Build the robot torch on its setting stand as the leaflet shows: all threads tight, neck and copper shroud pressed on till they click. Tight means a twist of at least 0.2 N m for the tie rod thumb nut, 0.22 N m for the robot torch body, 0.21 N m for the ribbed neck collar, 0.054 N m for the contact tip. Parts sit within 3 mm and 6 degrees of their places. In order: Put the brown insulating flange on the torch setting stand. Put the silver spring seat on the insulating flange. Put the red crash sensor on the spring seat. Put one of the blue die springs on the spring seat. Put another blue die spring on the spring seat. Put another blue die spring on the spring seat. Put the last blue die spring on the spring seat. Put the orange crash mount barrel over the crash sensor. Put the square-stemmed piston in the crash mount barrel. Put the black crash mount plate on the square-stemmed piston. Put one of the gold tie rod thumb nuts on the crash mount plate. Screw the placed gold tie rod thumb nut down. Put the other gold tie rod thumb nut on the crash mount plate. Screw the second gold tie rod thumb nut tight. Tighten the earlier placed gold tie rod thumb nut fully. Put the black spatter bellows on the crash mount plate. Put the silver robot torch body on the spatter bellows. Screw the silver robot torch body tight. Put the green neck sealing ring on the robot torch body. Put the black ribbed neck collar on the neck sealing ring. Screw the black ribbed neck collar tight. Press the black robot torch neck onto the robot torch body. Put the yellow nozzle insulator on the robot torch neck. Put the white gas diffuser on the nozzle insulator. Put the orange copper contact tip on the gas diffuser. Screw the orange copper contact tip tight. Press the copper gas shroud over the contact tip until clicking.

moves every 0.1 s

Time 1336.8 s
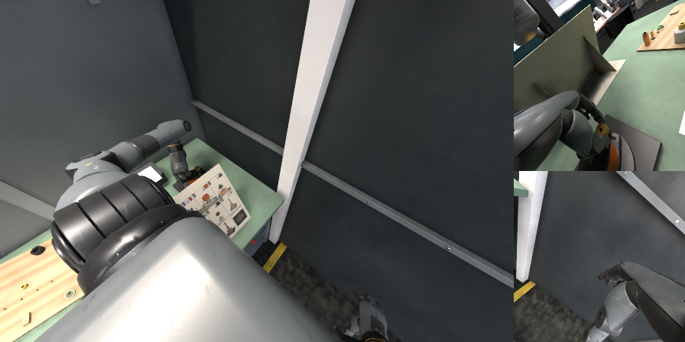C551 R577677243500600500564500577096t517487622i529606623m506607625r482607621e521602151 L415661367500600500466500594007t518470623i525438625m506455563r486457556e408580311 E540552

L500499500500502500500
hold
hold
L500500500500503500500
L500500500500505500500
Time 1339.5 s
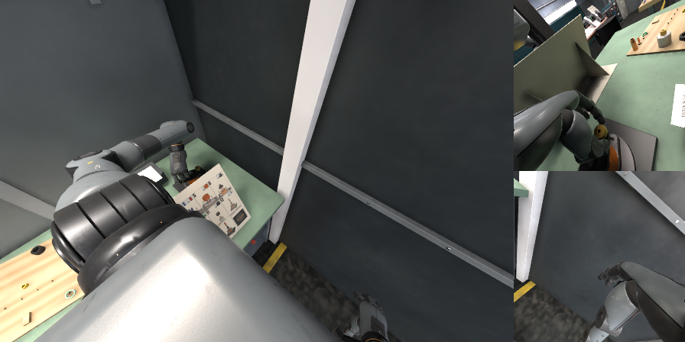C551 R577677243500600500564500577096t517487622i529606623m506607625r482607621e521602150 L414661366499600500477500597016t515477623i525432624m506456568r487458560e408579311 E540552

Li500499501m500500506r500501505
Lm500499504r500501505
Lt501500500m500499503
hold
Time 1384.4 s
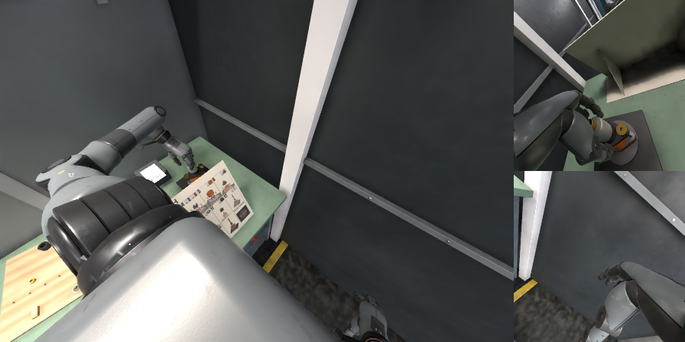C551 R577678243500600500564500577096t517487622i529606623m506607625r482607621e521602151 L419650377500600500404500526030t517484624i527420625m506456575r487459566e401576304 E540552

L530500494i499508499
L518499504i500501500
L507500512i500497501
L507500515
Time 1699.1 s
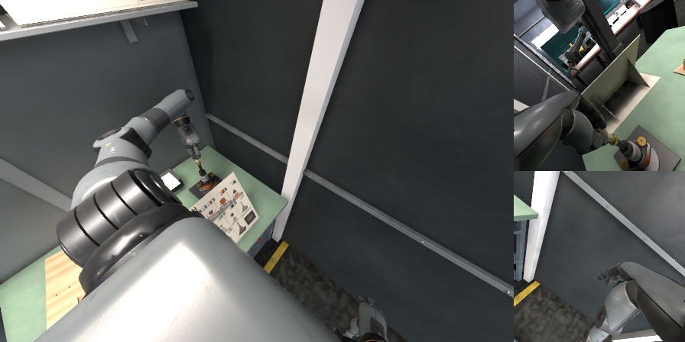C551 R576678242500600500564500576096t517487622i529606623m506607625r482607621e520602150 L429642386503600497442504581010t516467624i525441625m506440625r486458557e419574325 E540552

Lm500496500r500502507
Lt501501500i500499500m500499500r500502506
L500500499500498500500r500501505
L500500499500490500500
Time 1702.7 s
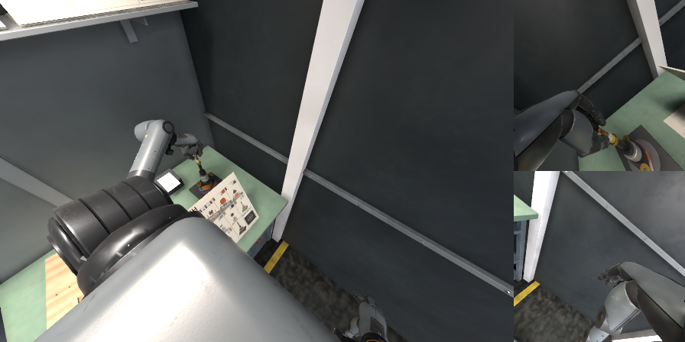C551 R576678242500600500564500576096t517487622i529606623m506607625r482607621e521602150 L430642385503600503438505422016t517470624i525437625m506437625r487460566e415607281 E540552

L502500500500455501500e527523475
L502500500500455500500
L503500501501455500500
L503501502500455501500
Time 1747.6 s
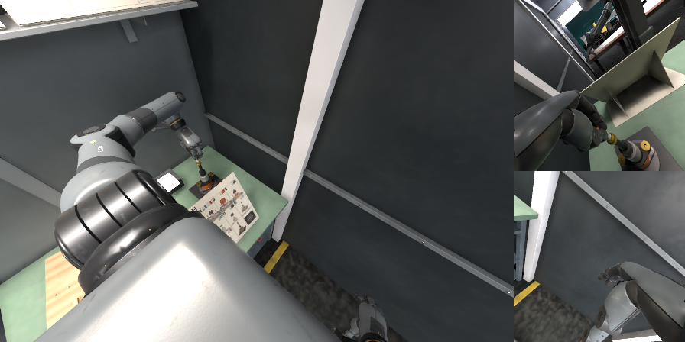C551 R576677242500600500564500576096t517487622i529606623m506607625r482607621e520602150 L429643385504600497420505559000t518460623i524447624m506445625r486457557e412569321 E540552

L500500499500504501500
L500500500500505500500t497487495i500504498m500509495
L500501501500505500500t497485494i500505498m500510494
L500501500500505500500t497483493i500506498m500511494
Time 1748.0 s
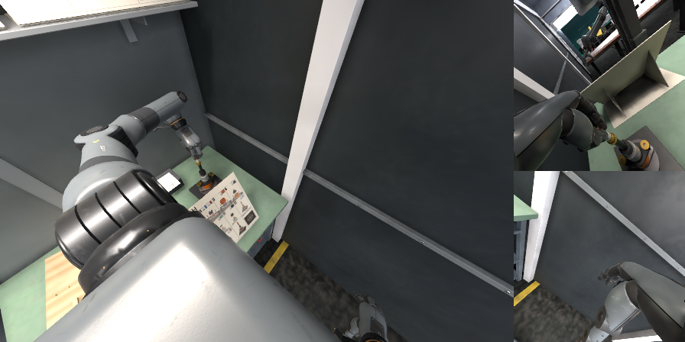C551 R576677242500600500564500576096t517487622i529606623m506607625r482607621e520602150 L429643385503600497424504565000t518461623i524447624m506445624r486457557e414570322 E540552

L500500499500504500500
L500500499500503500500t497484493
hold
hold
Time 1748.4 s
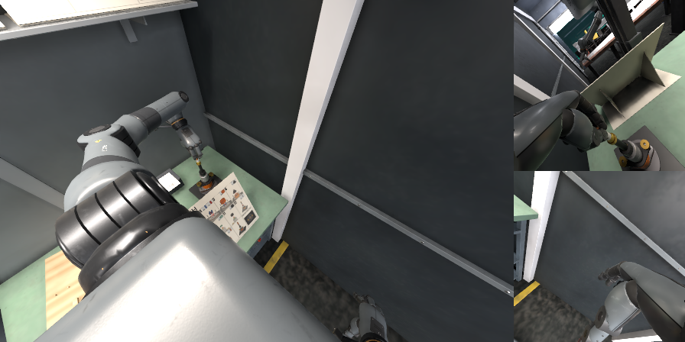C551 R576677242500600500564500576096t517487622i529606623m506607625r482607621e520602150 L429643385504600497427505568000t519461623i524446624m506444624r486457557e414570323 E540552

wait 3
Lt498492497i500503499m500506497
Lt500500501i500501500m500501500
Lt500501500i500499500m500499500
Lt500501500i500498500m500498500
Lt499501499i500497500m500497500
Lt499502499i500497500m500497500
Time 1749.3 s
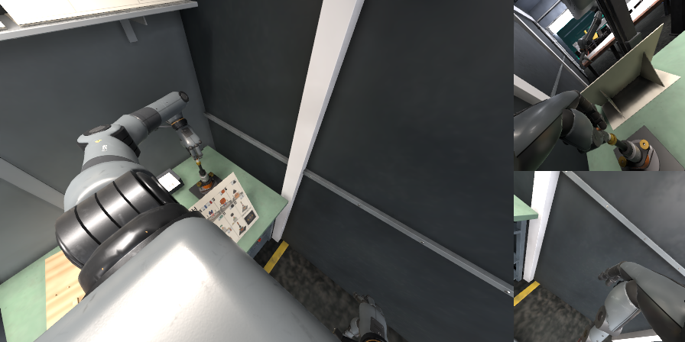C551 R576677242500600500564500576096t517487622i529606623m506607625r482607621e520602150 L429643385503600497427505568004t519463623i524444624m506441625r486457557e414570323 E540552

Lt499507500i501493500m500494500r500501504
Lt499508500r500501505
Lt499505501i500495501m500497500r500501505
Lr500501505
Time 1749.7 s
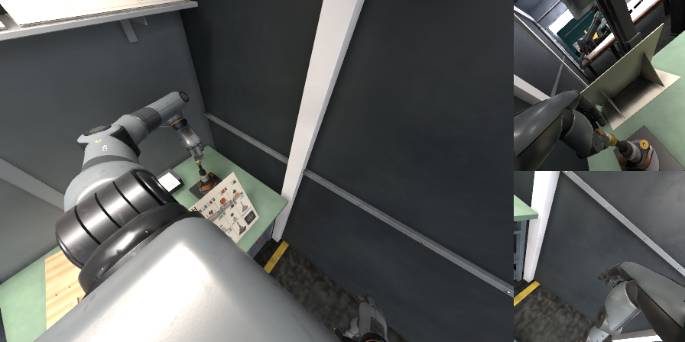C551 R576677242500600500564500576096t517487622i529606623m506607625r482607621e520602150 L429643385503600497427505568017t517470624i525437625m506436625r487458562e414570323 E540552

Li500499500r500501504
Lr500501503
Lr500501502
hold
L500500500
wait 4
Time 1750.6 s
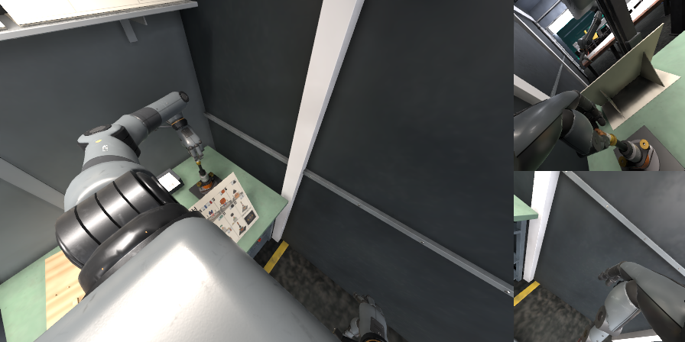C551 R576677242500600500564500576096t517487622i529606623m506607625r482607621e520602150 L429643385503600497427505568017t517470624i525437624m506436625r487460566e414570323 E540552

L500494500t500505500i501494500m500495500
L500487500t500508500i501491500m500492500
L500482500
L501481499m500496500
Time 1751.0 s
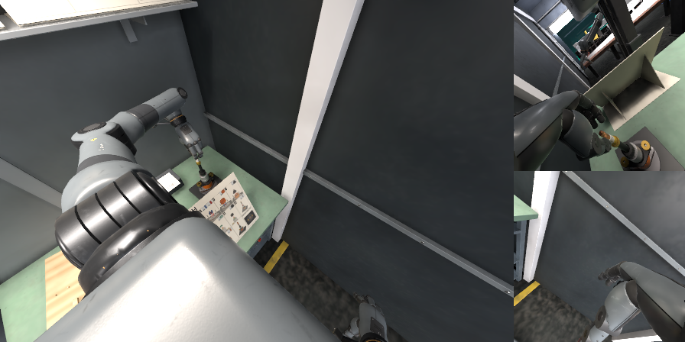C551 R576677242500600500564500576096t517487622i529606623m506607625r482607621e520602150 L429639385503600497427504568031t517477624i526429624m506429625r487460566e413568322 E540552

L501487500
L500496500
hold
L500500500
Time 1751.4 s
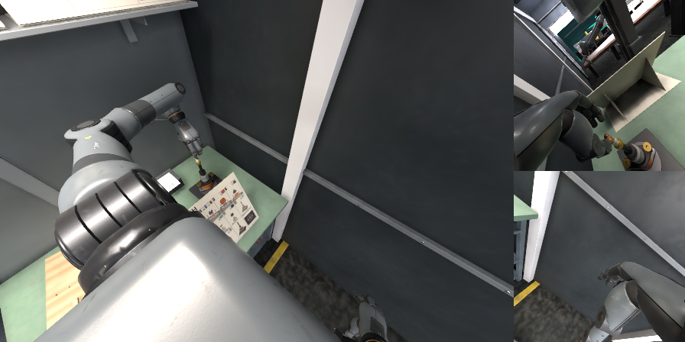C551 R576677242500600500564500576096t517487622i529606623m506607625r482607621e520602150 L429635385503600497427504568034t517478624i526428624m506428625r487460566e412566322 E540552

hold
hold
hold
Le501507500
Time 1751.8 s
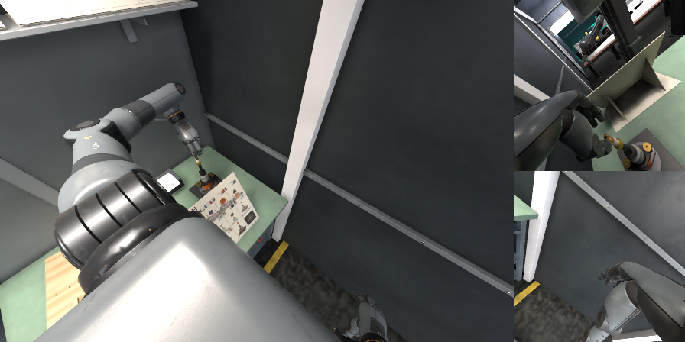C551 R576677242500600500564500576096t517487622i529606623m506607625r482607621e520602150 L429635385503600497427505568034t517478624i526428624m506428625r487460566e412566322 E540552

Le501514496
Le502518496
Le504520496
Le507522497
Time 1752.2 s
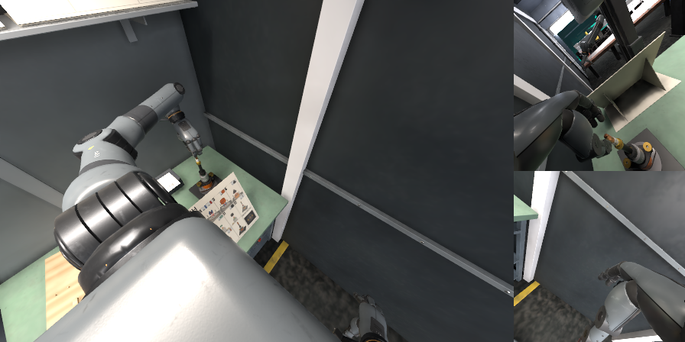C551 R576677242500600500564500576096t517487622i529606623m506607625r482607621e521602150 L429635385504600497427505568034t517478624i526428624m506428625r487460566e413573320 E540552

Le506517497
hold
hold
hold
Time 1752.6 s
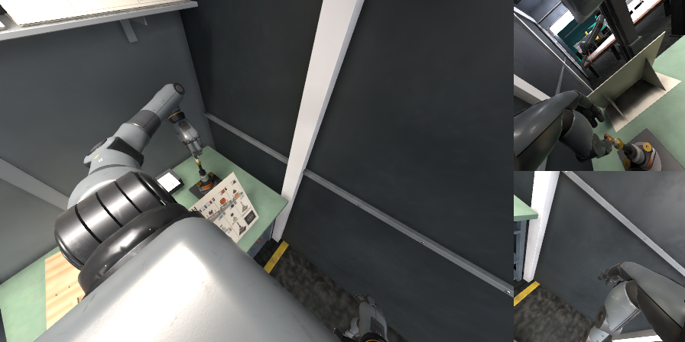C551 R576677242500600500564500576096t517487622i529606623m506607625r482607621e520602150 L429635385503600497427504568034t517478624i526428624m506428625r487460566e414577319 E540552

L497501488500498501500e485494488
L495502474501496501500e468484473
L492509460501495501500e462482462
L491517451501494501500e465490455
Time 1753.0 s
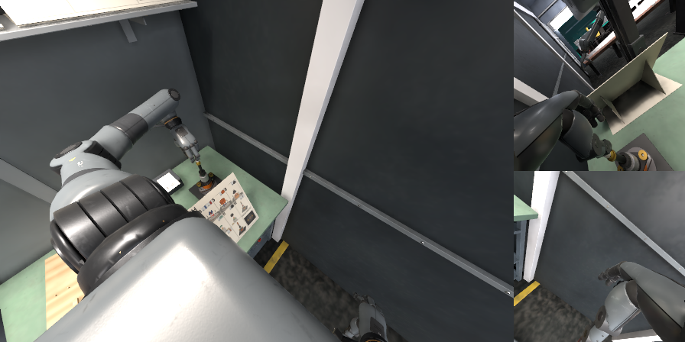C551 R576678242500600500564500576096t517487622i529606623m506607625r482607621e520602150 L427638375502600498423502564034t517478624i526428624m506428625r487460566e403573309 E540552

L491526451501493500500e473500455
L492534456500494500500
L493542464500495501500e492517467
L495548471500495501500
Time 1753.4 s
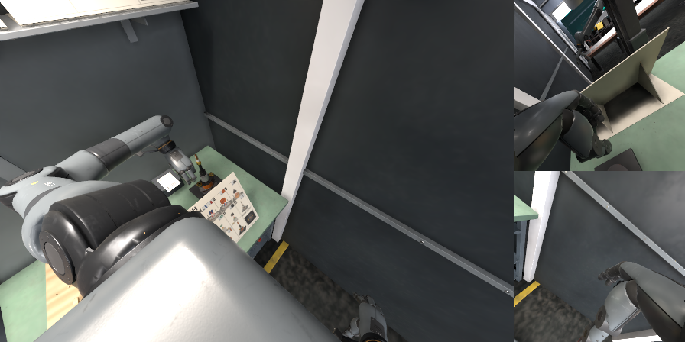C551 R576677242500600500564500576096t517487622i529606623m506607625r482607621e521602150 L424652356500600500418500557034t517478624i526428624m506428625r487460566e395575292 E540552

L496551477
L496553482500498500500
L498551488
L499547493501499500500
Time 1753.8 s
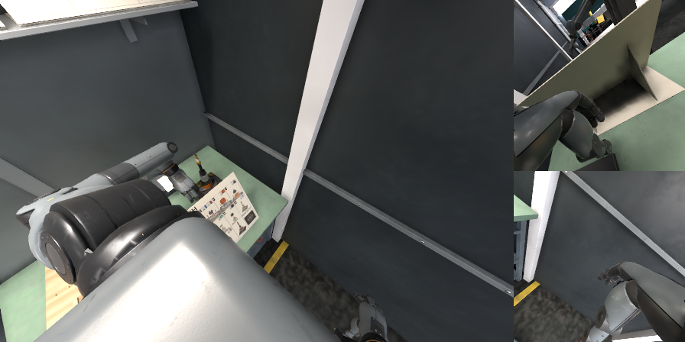C551 R576677242500600500564500576096t517487622i529606623m506607625r482607621e521602150 L422675348500600499416501554034t517478624i526428624m506428625r487460566e399585288 E540552

L500537497
L500525499
L500512500500500501500
L500504499
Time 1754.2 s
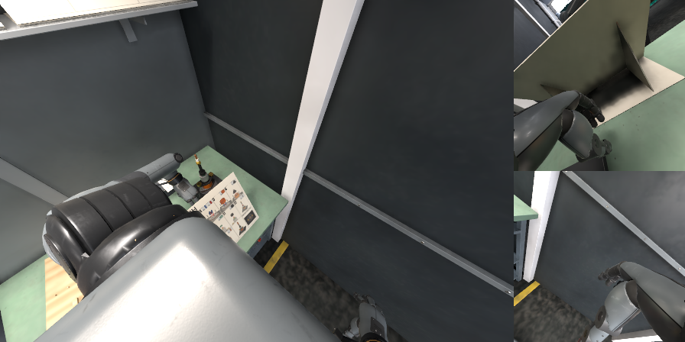C551 R576677242500600500564500576096t517487622i529606623m506607625r482607621e520602150 L422686347500600500415500553034t517478624i526428624m506428625r487460566e403591290 E540552

L500500499
hold
hold
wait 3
L499499500
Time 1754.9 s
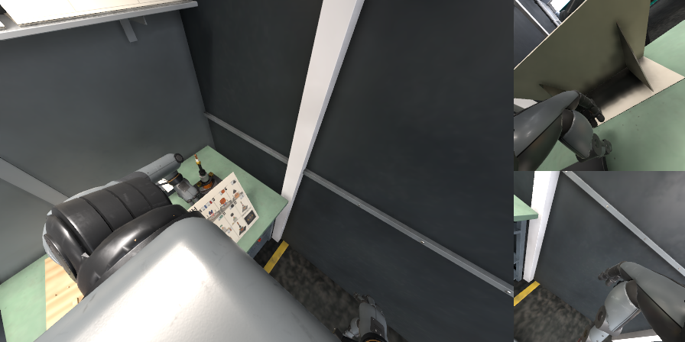C551 R576677242500600500564500576096t517487622i529606623m506607625r482607621e520602150 L422687347500600500415500553034t517478624i526428624m506428625r487460566e403591290 E540552

hold
L500500500
hold
B497500500
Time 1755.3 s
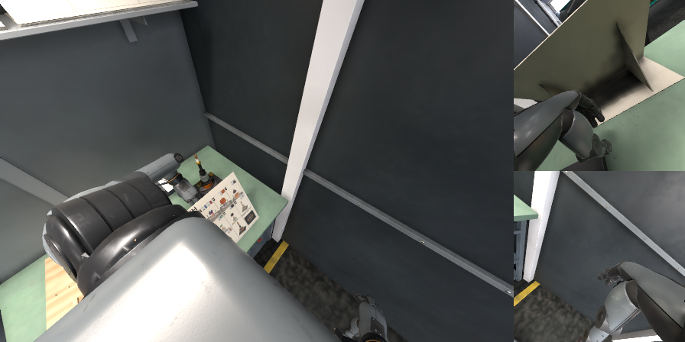C551 R576677242500600500564500576096t517487622i529606623m506607625r482607621e520602150 L422686347500600500415500553034t517478624i526428624m506428625r487460566e403591290 E540552

B490500500
B479500500
B467500502
B457500504
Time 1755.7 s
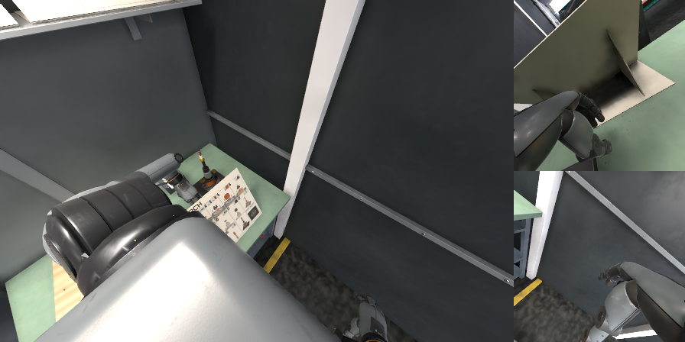C551 R576678242499600500564501577096t517487622i529606623m506607625r482607621e521602151 L421687346499600499415500553034t517478624i526428624m506428625r487460566e403591290 E540552

B449499505
L498499498 B442499504
B437499502
B436500499
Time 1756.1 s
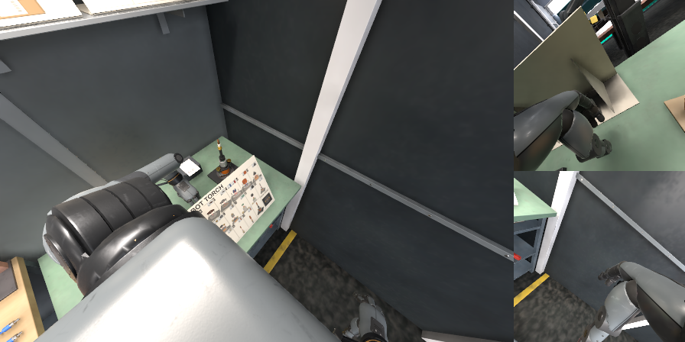C551 R576677242500600500564500576096t517487622i529606623m506607625r482607621e523602153 L422686347500600500415500553034t517478624i526428624m506428625r487460566e405591292 E540552

B435500500
B437500500
B440500501
B446500501
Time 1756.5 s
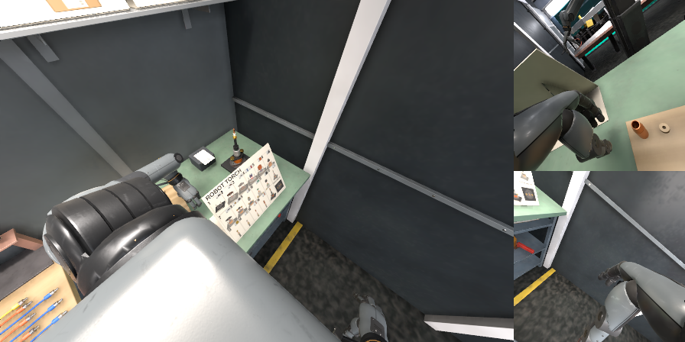C551 R577677243500600500564500576096t517487622i529606623m506607625r482607621e523602153 L422686347500600500415500553034t517478624i526428624m506428625r487460566e405591293 E540552

B454500501
B463500501
B473500500
B485500500
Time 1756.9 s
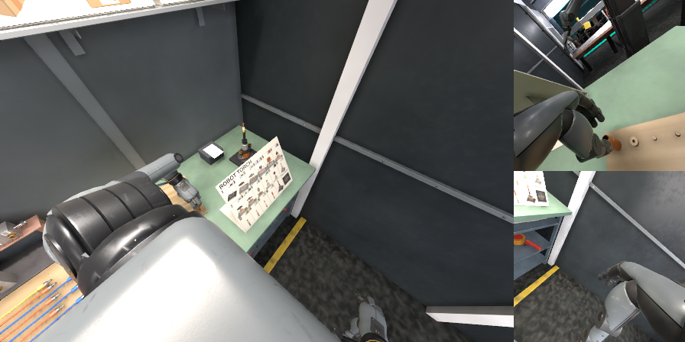C551 R577677243500600500564500576096t517487622i529606623m506607625r482607621e522602152 L422686348500600500415500553034t517478624i526428624m506428625r487460566e404591291 E540552

hold
hold
hold
hold
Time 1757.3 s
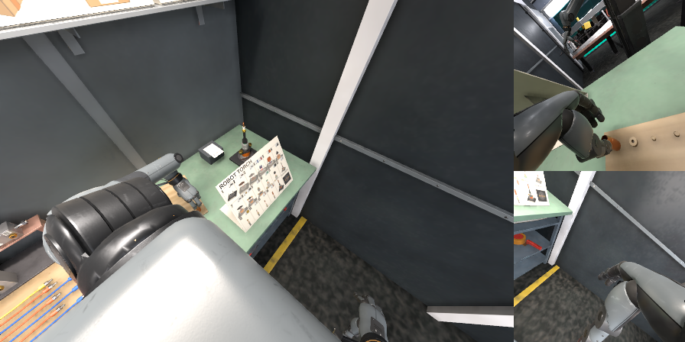C551 R576677242500600500564500576096t517487622i529606623m506607625r482607621e520602149 L422686347500600500415500553034t517478624i526428624m506428625r487460566e402591289 E540552

hold
hold
hold
hold
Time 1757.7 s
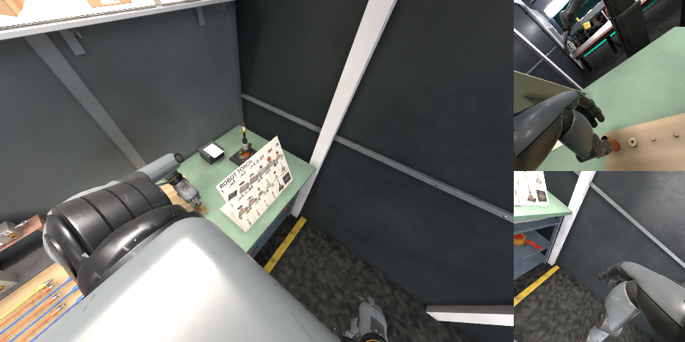C551 R576677242500600500564500576096t517487622i529606623m506607625r482607621e521602150 L422686347500600500415500553034t517478624i526428624m506428625r487460566e403591290 E540552

hold
hold
L501505501500499499500
L502510503
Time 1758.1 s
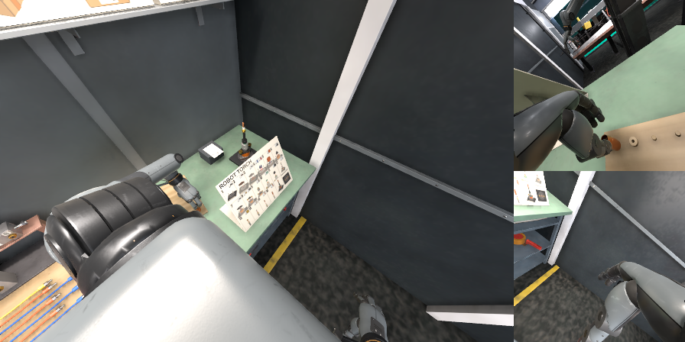C551 R576677242500600500564500576096t517487622i529606623m506607625r482607621e521602150 L422688348501600500415501552034t517478624i526428624m506428625r487460566e404592290 E540552

L503511505499498499500
L503510505499498499500
L503513504
L502516503500499499500
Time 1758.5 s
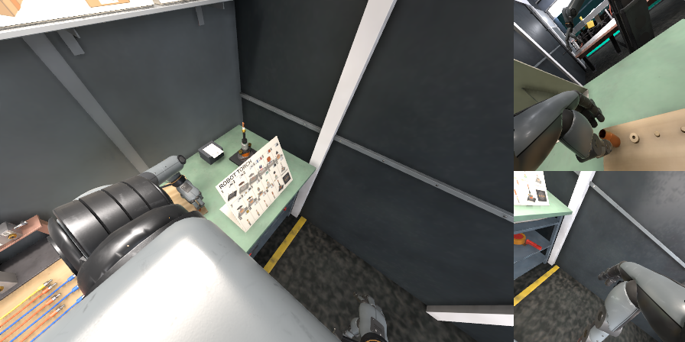C551 R576677242500600500564500576096t517487622i529606623m506607625r482607621e520602150 L423694349502600499414503551034t517478624i526428624m506428625r487460566e408595294 E540552

L501516502
L500514501
L500511500
L500507500
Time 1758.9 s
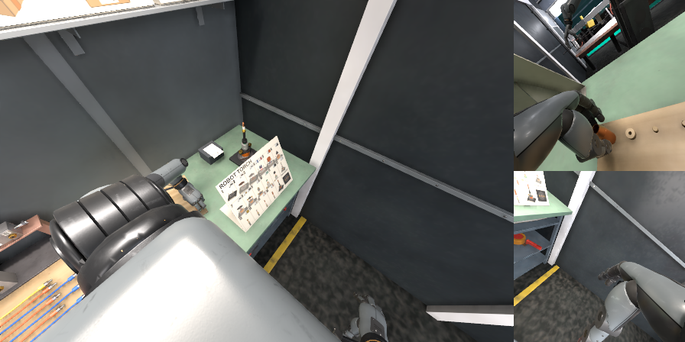C551 R576677242500600500564500576096t517487622i529606623m506607625r482607621e520602150 L424699350503600499414503550034t517478624i526428624m506428625r487460566e413599297 E540552

L500503500
hold
hold
hold
Lt500495500i500502500m500503500
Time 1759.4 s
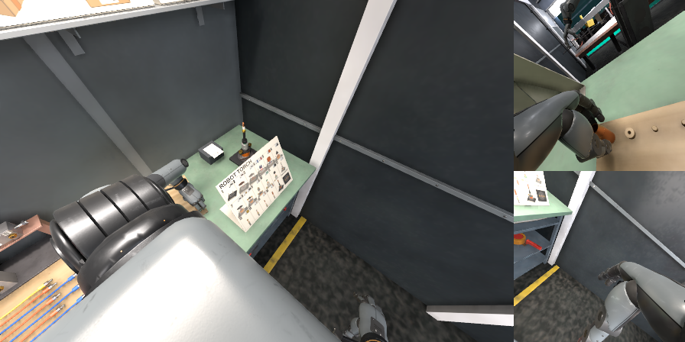C551 R576677242500600500564500576096t517487622i529606623m506607625r482607621e521602150 L424700350503600499414503550034t517478624i526428624m506428625r487460566e413599298 E540552

Lt500493500i500504500m500505500
Lt500493500m500505500
Lt500495500i500504500m500505500
L499500500t500495500i500504500m500505500
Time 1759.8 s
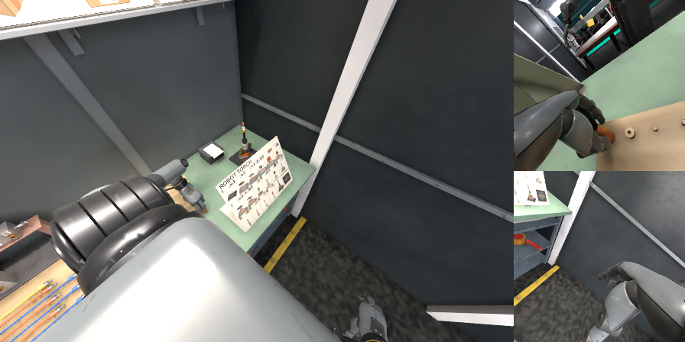C551 R576677242500600500564500576096t517487622i529606623m506607625r482607621e520602150 L424700350503600499414503550022t517471624i525432624m506434625r487460566e413599298 E540552

Lt500500499i500504500m500505500
Li500504500m500503500
Li500504500m500500499
Li500504500
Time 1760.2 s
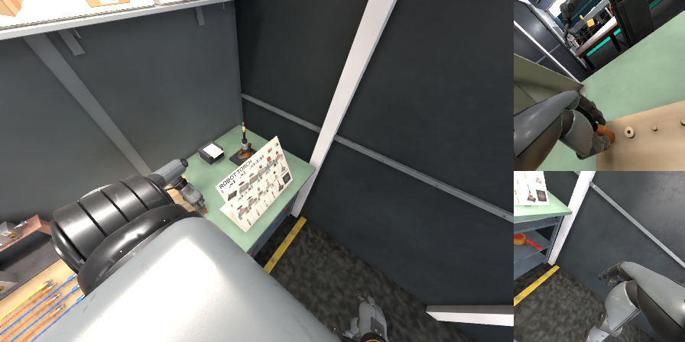C551 R576677242500600500564500576096t517487622i529606623m506607625r482607621e520602150 L423700350503600499414503550018t517472623i525437625m506437625r487460566e413599298 E540552

Lt500496499i500501499m500503499
Lt501486496i500505498m500508498r500499498
Lt501484496i500506498m500508498r500500497
Lt502483495i499508498m500508497r500500497
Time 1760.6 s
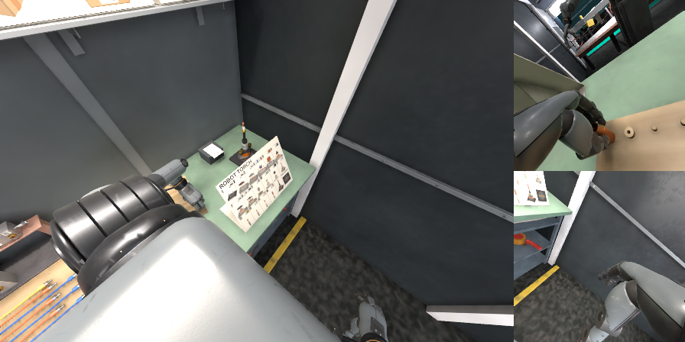C551 R576677242500600500564500576096t517487622i529606623m506607625r482607621e521602150 L423700350503600499414503550015t517469623i525438624m506439624r487459565e414599298 E540552

Lt502483494i499509497m500509496r500500497
Lt502483495m500510496r500500497
Lr500500497
Lr500500497
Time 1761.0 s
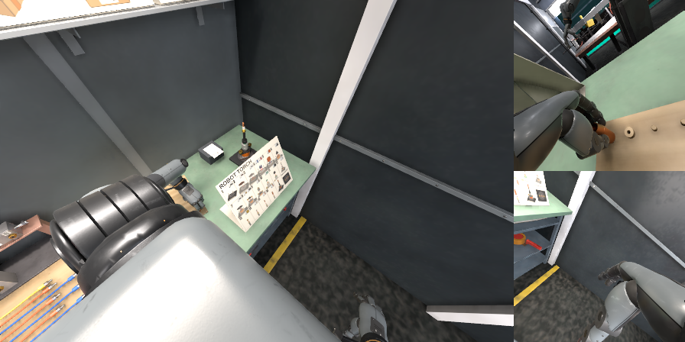C551 R576677242500600500564500576096t517487622i529606623m506607625r482607621e520602150 L423700350503600499414503550014t517469623i525438624m506439624r487460561e413599298 E540552

L501499500
L501496500t501482494r500499497
L500493500
L500491500
